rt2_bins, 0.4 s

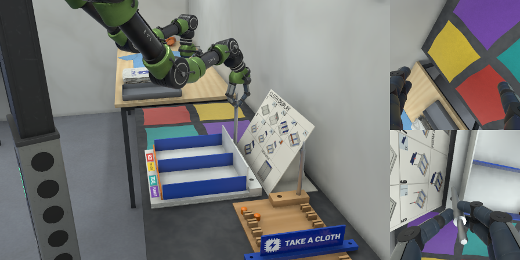R 669 16 247, -8 -1 -100, -99 8 8, 2, tips 0 -9 144, 12 12 146, -12 10 145. L 714 439 294, 48 16 -87, -82 -27 -50, 126, tips 0 75 145, 12 -74 147, -12 -74 147. Base. Camera -207 -1196 795, 44 80 -41, 87 -49 -2

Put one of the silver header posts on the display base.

0 133 153 115 128 128 134 255 128 128 128 128 128 128 128 128 128 128 128 128 128 128 128 0 128 128 128 128 128 128 128 128 128 128 128 128
